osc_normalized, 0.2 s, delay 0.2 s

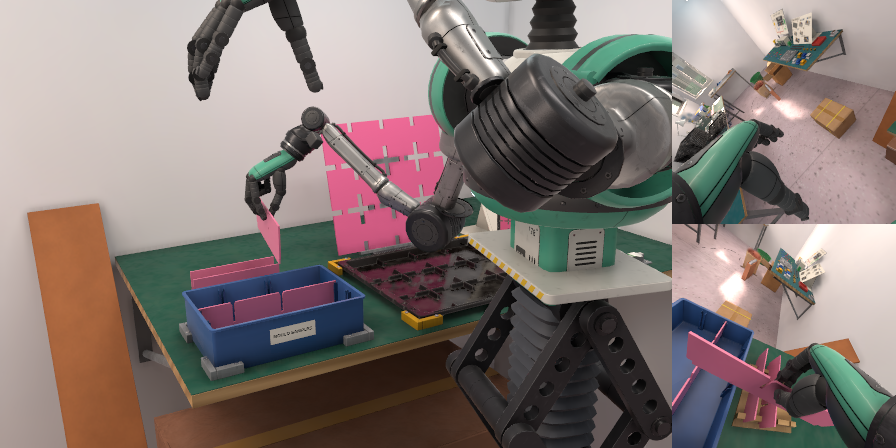R 380 -482 211, 7 1 -100, 100 0 7, 0, tips 15 37 124, 23 51 125, 6 52 124, -10 43 56, -22 42 51. L 428 171 534, 0 1 -100, -100 0 0, 96, tips 15 12 123, 21 -106 124, 4 -106 125, -13 -107 122, -28 -104 102. Base. Camera 486 895 592, -18 -94 -29, -98 19 -3

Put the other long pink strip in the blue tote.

[0.001, 0.170, 0.005, -0.001, 0.012, 0.382, 1.00, 0.000, 0.000, 0.000, 0.000, 0.000, 0.000, 0.000, 0.000, 0.000, 0.000, 0.000, 0.000, 0.000, 0.000, 0.000, 0.000, 0.000, 0.000, 0.000, 0.000, 0.000, -1.00, 0.000, 0.000, 0.000, 0.000, 0.000, 0.000, 0.000, 0.000, 0.000, 0.000, 0.000, 0.000, 0.000, 0.000, 0.000, 0.000, 0.000, 0.000]
